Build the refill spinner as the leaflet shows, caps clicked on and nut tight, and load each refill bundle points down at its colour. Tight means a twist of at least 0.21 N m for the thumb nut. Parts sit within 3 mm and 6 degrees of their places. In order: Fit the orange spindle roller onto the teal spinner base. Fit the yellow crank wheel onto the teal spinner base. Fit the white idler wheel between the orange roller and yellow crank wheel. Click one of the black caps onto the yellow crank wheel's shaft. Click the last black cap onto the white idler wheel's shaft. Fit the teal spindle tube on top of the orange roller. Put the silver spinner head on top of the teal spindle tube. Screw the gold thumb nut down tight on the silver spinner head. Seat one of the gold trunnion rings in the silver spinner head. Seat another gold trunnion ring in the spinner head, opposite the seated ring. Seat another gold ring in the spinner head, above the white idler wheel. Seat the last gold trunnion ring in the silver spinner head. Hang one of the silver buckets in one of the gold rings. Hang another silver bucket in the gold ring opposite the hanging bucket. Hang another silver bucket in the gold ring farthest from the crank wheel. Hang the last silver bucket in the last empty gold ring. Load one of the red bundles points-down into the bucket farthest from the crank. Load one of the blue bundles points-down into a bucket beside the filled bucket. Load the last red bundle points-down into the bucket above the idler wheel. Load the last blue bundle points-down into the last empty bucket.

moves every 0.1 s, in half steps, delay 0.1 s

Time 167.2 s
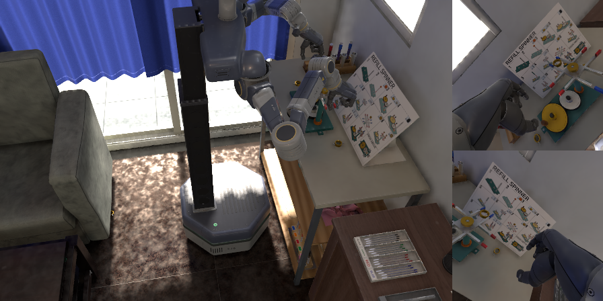C549 R599747519500600499597500523032t515515624i515579625m506543575r490540566l479539559e540713443 L587752603500600500401500511031t515485624i515422625m506456574r490459566l479461560e543730678

B493497512
B486494526
B478491539
R492496498501500498500 B471488550
B467486558
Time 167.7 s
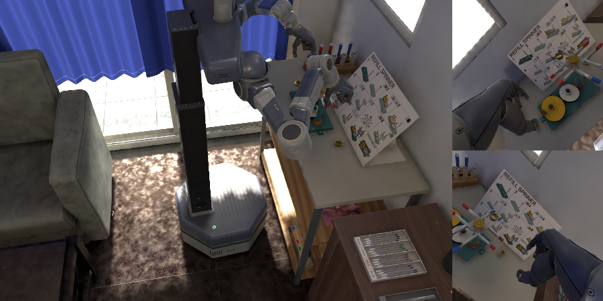C549 R598747524499600499595501531032t515515624i515579625m506543575r490540566l479539559e544713444 L578752607500600500400500504031t515485624i515422625m506456574r490459566l479461560e529730678

R496498499 B463484566
B460482571
B459482573
B460482572
B462482569
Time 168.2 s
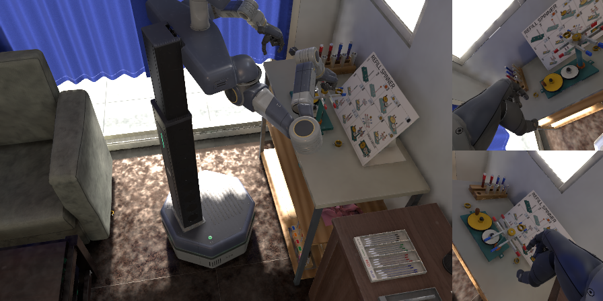C549 R583747541500600500583500556032t515515624i515579625m506543575r490540566l479539559e554713448 L542752615500600500403500476031t515485624i515422625m506456574r490459566l479461560e480730671

B465484564
B469487556
B474489546
B481492534
B488495521
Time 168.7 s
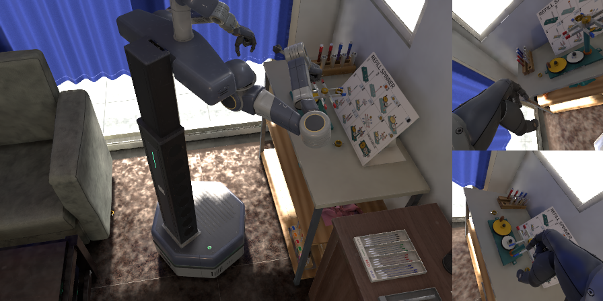C549 R571747551500600500569500573032t515515624i515579625m506543575r490540566l479539559e562713455 L514752614500600500411500455031t515485624i515422625m506456574r490459566l479461560e439730655

B495498509
B499500504
B501500506
B500500511
B500500516
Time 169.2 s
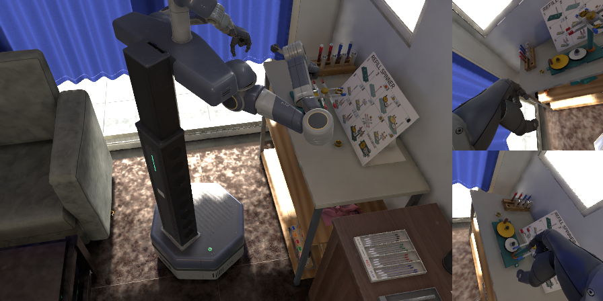C549 R569747553500600500566500575032t515515624i515579625m506543575r490540566l479539559e564713457 L510752615500600500412500452031t515485624i515422625m506456574r490459566l479461560e432730651

B500500521
B500500526
B500500531
B500500535
L498500499 B500500539
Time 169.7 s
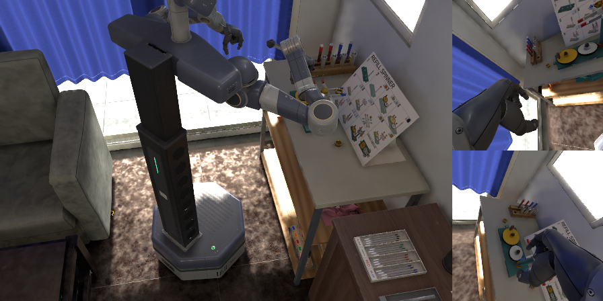C549 R565747565500600500558500581032t515515624i515579625m506543575r490540566l479539559e570713467 L500752620500600500418500443031t515485624i515422625m506456574r490459566l479461560e421730648

B500500543
B500500548
B500500552
B500500555
B500500558
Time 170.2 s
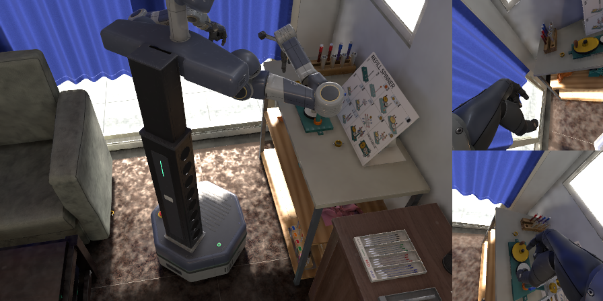C549 R556747585500600500542500591032t515515624i515579625m506543575r490540566l479539559e578713488 L482752627500600500429500429031t515485624i515422625m506456574r490459566l479461560e400730641

B500500562
B500500565
B500500568
B500500571
B500500574
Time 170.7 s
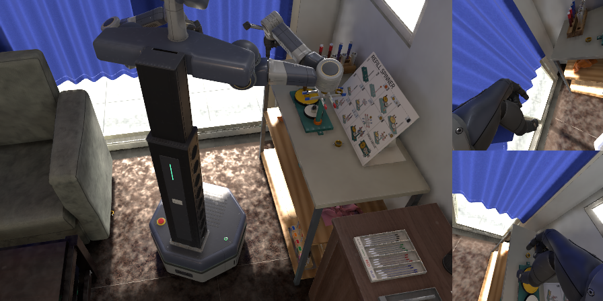C549 R541747606500600500521500598032t515515624i515579625m506543575r490540566l479539559e583713520 L459752631500600500447500415031t515485624i515422625m506456574r490459566l479461560e373730625

B500500576
B500500578
B500500579
B500500581
B500500582
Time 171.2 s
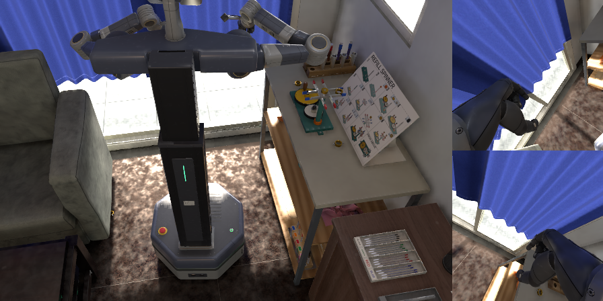C549 R510747631500600500488500599032t515515624i515579625m506543575r490540566l479539559e579713559 L424752628500600500477500403031t515485624i515422625m506456574r490459566l479461560e347730597

B500500583
B500500584
B500500585
B500500585
B500500584
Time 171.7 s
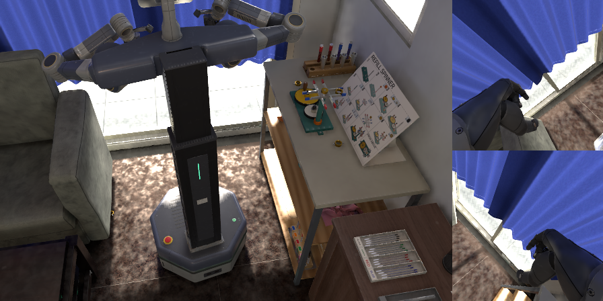C549 R476747643500600500460500592032t515515624i515579625m506543575r490540566l479539559e561713598 L396752615500600500506500400031t515485624i515422625m506456574r490459566l479461560e330730559

B500500584
B500500583
B500500582
B500500581
B500500580
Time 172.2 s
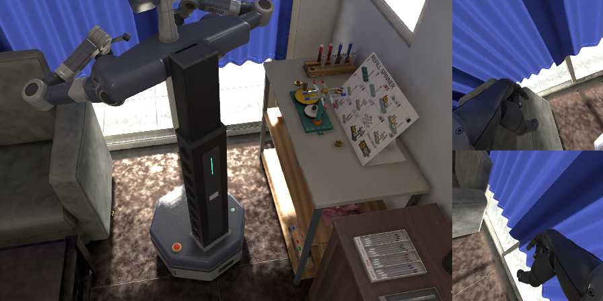C549 R434747644500600500430500572032t515515624i515579625m506543575r490540566l479539559e533713629 L368752590500600500541500409031t515485624i515422625m506456574r490459566l479461560e326730518

B500500578
B500500576
B500500574
B500500572
B500500569
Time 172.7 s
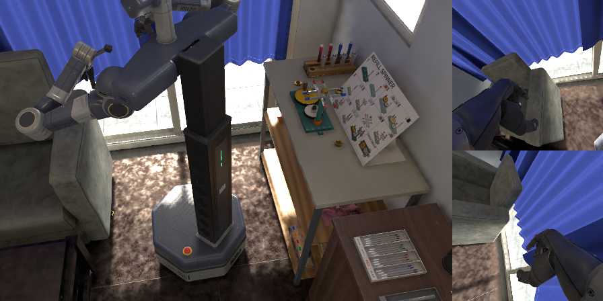C549 R403747634500600500414500550032t515515624i515579625m506543575r490540566l479539559e498713648 L354752565500600500564500423031t515485624i515422625m506456574r490459566l479461560e333730481

B500500565
B500500562
B500500559
B500500556
B500500552
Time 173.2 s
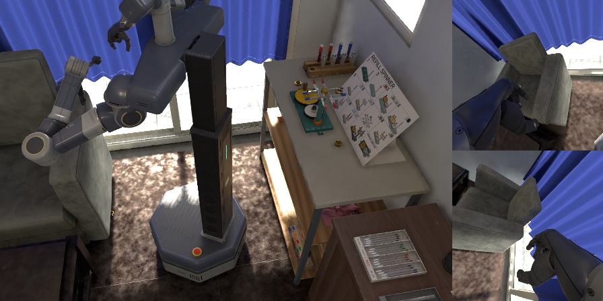C549 R375747617500600500403500525032t515515624i515579625m506543575r490540566l479539559e466713655 L347752536500600500582500443031t515485624i515422625m506456574r490459566l479461560e348730453

B500500548
B500500544
B500500540
B500500535
B500500531
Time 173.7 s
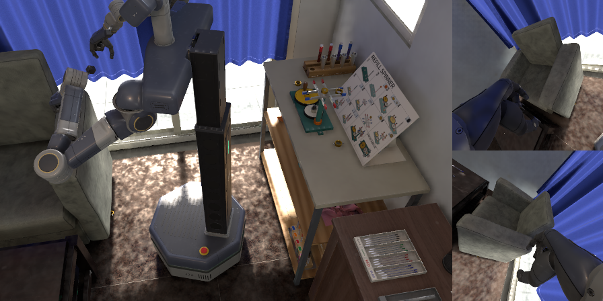C549 R361747602500600500400500508032t515515624i515579625m506543575r490540566l479539559e442713656 L347752518500600500591500458031t515485624i515422625m506456574r490459566l479461560e363730435

B500500527
B500500522
B500500517
B500500512
B500500507
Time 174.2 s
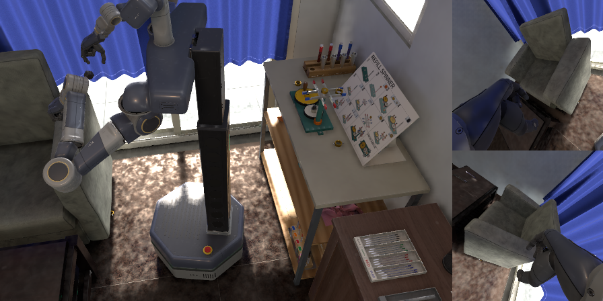C549 R354747594500600500400500499032t515515624i515579625m506543575r490540566l479539559e430713654 L348752509500600500594500467031t515485624i515422625m506456574r490459566l479461560e372730427

hold
hold
hold
R503500499 L503500499
R503504499 L503506499
R503512499e498512499 L503512499e500514500
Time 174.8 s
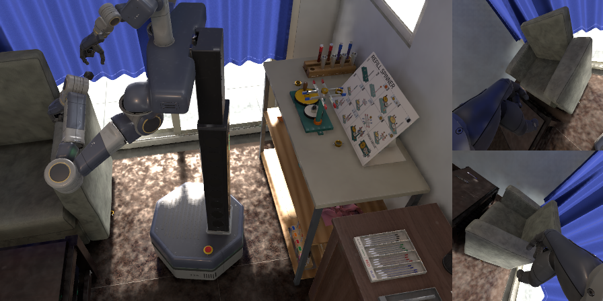C549 R354747593500600500400500498032t515515624i515579625m506543575r490540566l479539559e428713654 L348752508500600500594500467031t515485624i515422625m506456574r490459566l479461560e374730426

R503518499e498522499 L503518499e497522501
R503524499e496526499 L503524499e497526501
R500528500e498530499 L500528500e500530500
R500534500e498536499 L500534500e502536501
R503542499e498540499 L503542499e503540499
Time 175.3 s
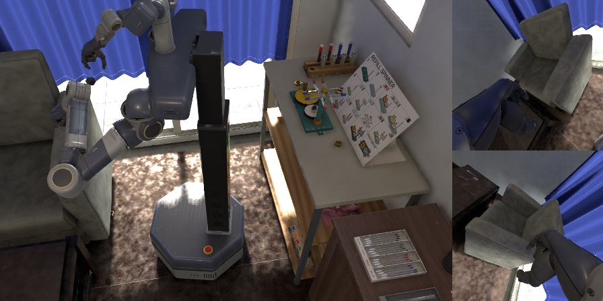C549 R354753593500600500400500499032t515515624i515579625m506543575r490540566l479539559e428719654 L348758508500600500594500467031t515485624i515422625m506456574r490459566l479461560e374736426

R503548499e500544500 L504548499e503546499
R503544499e498544499 L503544499e503544499
R503536499e498538499 L501536498e500538500
R503536499e498538499 L503536499e500540500
R503534499e498536499 L503536499e500538500
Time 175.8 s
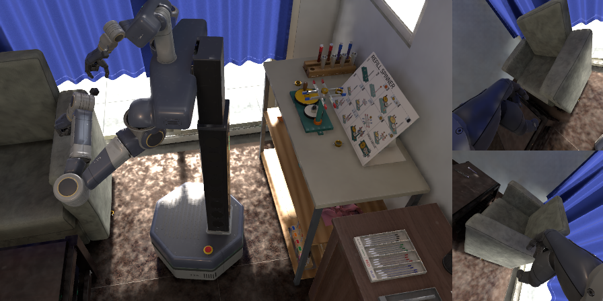C549 R354767593500600500400500498032t515515624i515579625m506543575r490540566l479539559e428731654 L348771508500600500594500467031t515485624i515422625m506456574r490459566l479461560e374747425

R503534499e498536499 L503536499e500536500
R503538499e498538499 L501538498e500538500
R503540499e498540499 L501538498e500540500
R503540499e498542499 L503540499e500542500
R503538499e498542499 L503538499e499540502
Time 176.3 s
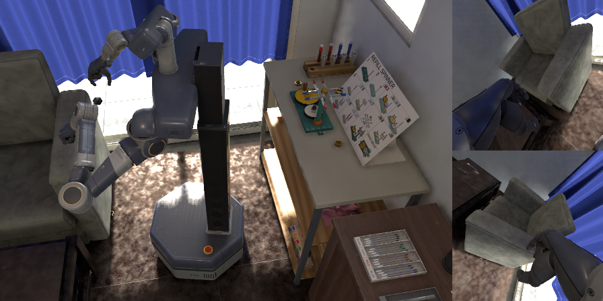C549 R354778593500600500400500499032t515515624i515579625m506543575r490540566l479539559e428741654 L348782508500600500594500467031t515485624i515422625m506456574r490459566l479461560e374758425

R503538499e498540499 L502540501e500540500
R501534498e498536499 L502534501e499536502
R500530500e498532499 L503530499e500534500
R502532501e498534499 L503532499e500534500
R503536499e498536499 L503536499e500536500
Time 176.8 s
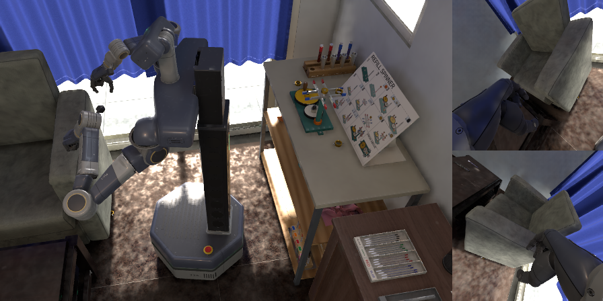C549 R354788593500600500400500498032t515515624i515579625m506543575r490540566l479539559e428752654 L348793508500600500594500467031t515485624i515422625m506456574r490459566l479461560e374769425

R503538499e498538499 L501538498e500538500
R503536499e498540499 L501538498e500540500
R503540499e498542499 L502540501e500542500
R503538499e498538499 L502536501e499538502
R503534499e498536499 L503536499e500536500
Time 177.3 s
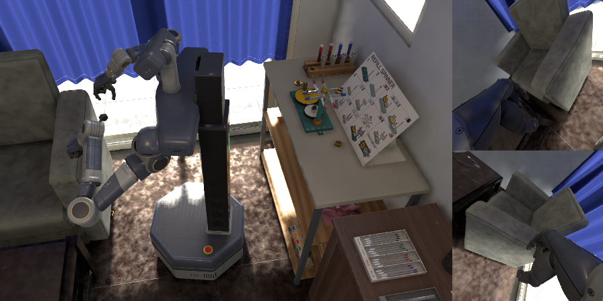C549 R354798593500600500400500499032t515515624i515579625m506543575r490540566l479539559e428763654 L348803508500600500594500467031t515485624i515422625m506456574r490459566l479461560e374780425

R500534500e498536499 L503536499e500538500
R500536500e498538499 L503536499e500538500
R503538499e498538499 L500536500e500538500
R503534499e498536499 L500534500e500536500
R503530499e498530499 L503530499e500532500
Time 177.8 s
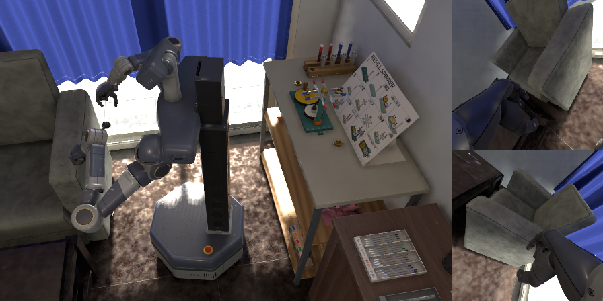C549 R354809593500600500400500498032t515515624i515579625m506543575r490540566l479539559e428773654 L348814508500600500594500467031t515485624i515422625m506456574r490459566l479461560e374790425

R503530499e498532499 L503532499e500532500
R503534499e498534499 L503534499e500534500
R500536500e498536499 L501534498e500536500
R500538500e498538499 L501538498e500538500
R503538499e498540499 L502540501e500542500
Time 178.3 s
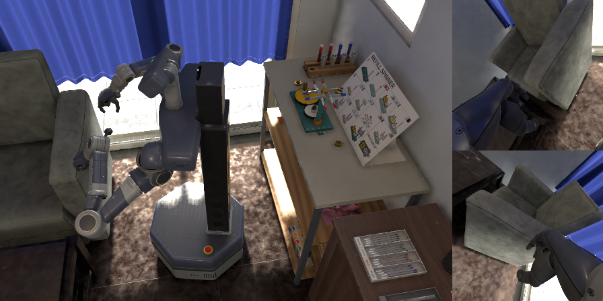C549 R354819593500600500400500499032t515515624i515579625m506543575r490540566l479539559e428783654 L348823508500600500594500467031t515485624i515422625m506456574r490459566l479461560e374800425

R503534499e498538499 L502536501e499538502
R502532501e498534499 L503532499e500534500
R502534501e498534499 L503534499e500534500
R501534498e498536499 L501534498e500536500
R501536498e498538499 L500536500e500538500
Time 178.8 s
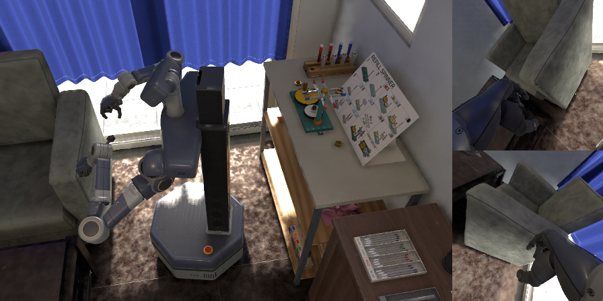C549 R354828593500600500400500499032t515515624i515579625m506543575r490540566l479539559e428793654 L348833508500600500594500467031t515485624i515422625m506456574r490459566l479461560e374810425

R503534499e498536499 L502534501e500536500
R503530499e498532499 L502532501e500532500
R502530501e498530499 L503530499e500532500
R500532500e498532499 L501532498e500534500
R500534500e498536499 L501534498e500536500
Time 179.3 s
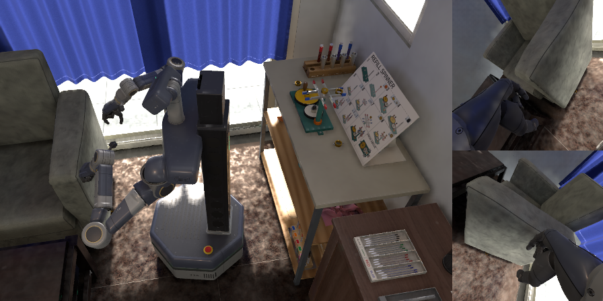C549 R354838593500600500400500499032t515515624i515579625m506543575r490540566l479539559e428803654 L348843508500600500594500467031t515485624i515422625m506456574r490459566l479461560e374819425

R503534499e498536499 L503534499e498536499
R503528499e498534499 L502528501e495534503
R502522501e498528499 L502522501e497528503
R500516500e498518499 L502516501e500518500
R501508498e498510499 L503510499e500510500
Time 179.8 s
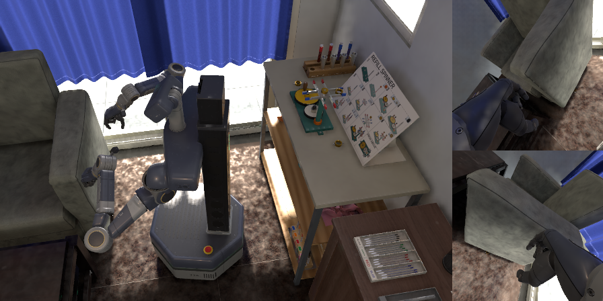C549 R354846593500600500400500498032t515515624i515579625m506543575r490540566l479539559e428812654 L348851508500600500595500467031t515485624i515422625m506456574r490459566l479461560e374829426

R503504499
hold
hold
L500500500
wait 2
R501506498 L503508499
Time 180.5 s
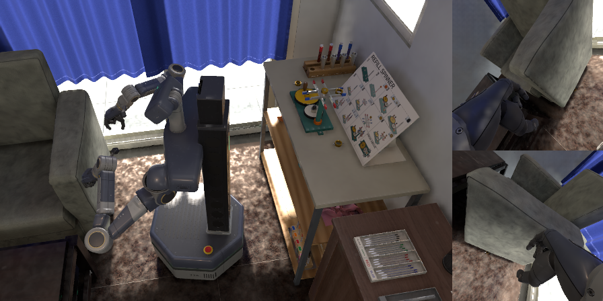C549 R354847593500600500400500498032t515515624i515579625m506543575r490540566l479539559e428813654 L348852508500600500594500467031t515485624i515422625m506456574r490459566l479461560e373830426

R501518498e498518499 L503518499e500520500
R502530501e498532499 L502530501e500532500
R502538501e500538500 L500540500e502538501
R502544501e500540500 L500544500e503542499
R501544498e500544500 L503544499e503544499
